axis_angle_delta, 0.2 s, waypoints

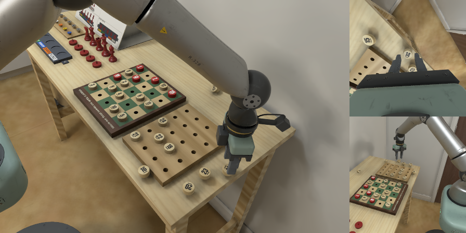R 544 -350 53, 0 0 -100, -63 -78 0, 37. Camera 159 -577 588, 48 56 -68, 78 -63 4

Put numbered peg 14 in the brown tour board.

position: 0.0 0.0 -1.4
